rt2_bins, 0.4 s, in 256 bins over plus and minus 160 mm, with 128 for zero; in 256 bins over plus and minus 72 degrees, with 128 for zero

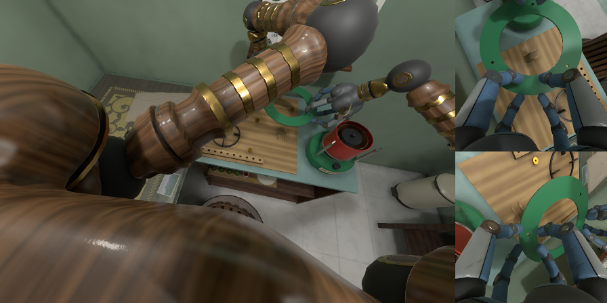R 646 -170 1019, 13 47 -87, 86 39 34, 47, tips 0 -37 179, 29 0 177, 0 30 177, -37 -4 179. L 710 45 1020, -14 -47 -87, -86 -39 34, 50, tips 0 35 179, 35 0 178, 1 -35 179, -35 0 178. Base. Camera 94 19 1556, 39 16 -91, 37 -93 0

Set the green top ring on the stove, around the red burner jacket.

0 130 131 128 128 128 129 220 128 129 128 126 128 127 128 127 127 129 128 128 129 131 128 128 128 129 209 128 128 128 128 128 128 128 128 128 128 127 128 127 128 127
